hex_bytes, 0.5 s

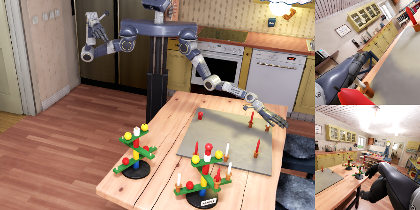R -286 591 1964, 55 74 -38, -6 -42 -90, 46, tips 15 16 125, 23 77 126, 6 78 126, -10 40 66, -21 39 59. L 739 1028 1691, 28 89 -37, -51 46 73, 29, tips 56 -104 74, 27 -143 97, 4 -153 102, -18 -145 98, -40 -122 86. Base. Camera 1063, 2 46 89, 100 -4 0

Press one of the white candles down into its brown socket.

81880E81580080080084B8008008008008008008008008008008008008008008008B072949E7FB8688BAB1D8008008008008008008008008008008008008008008007FE805801
